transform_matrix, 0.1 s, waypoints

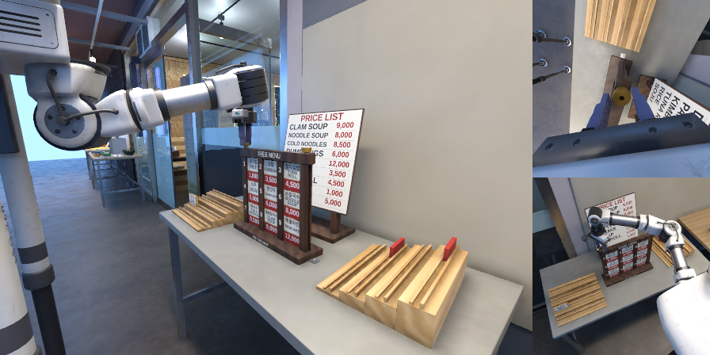R 760 205 348, 1 0 -100, 88 48 1, 38. Base. Camera 231 -630 391, 59 79 -18, 80 -60 -1
matrix: -0.483 0.876 0.009 0.760 0.876 0.483 0.003 0.205 -0.002 0.010 -1.000 0.348; gripper: 0.038
base: 0.000 0.000 0.000

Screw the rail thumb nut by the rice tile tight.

matrix: -0.863 0.506 0.013 0.760 0.506 0.863 0.002 0.205 -0.010 0.009 -1.000 0.348
